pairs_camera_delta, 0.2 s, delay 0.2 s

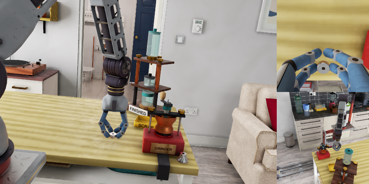R -94 149 936, -9 96 27, 100 8 3, 2, tips 18 -9 145, 18 9 144, -18 20 147, -18 -18 147. Base. Camera 454, 10 -96 -26

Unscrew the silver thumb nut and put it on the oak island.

position x=-6 y=+32 z=+8 rotation rx=-0.1 ry=+0.5 rz=+0.2 grip=-2 thumb thumb_x=+0 thumb_y=+7 thumb_z=-3 index index_x=+0 index_y=-9 index_z=-4 middle middle_x=+0 middle_y=-20 middle_z=-8 ring ring_x=+0 ring_y=+20 ring_z=-9 | base forward=+0 left=+0 turn_left=+0.0
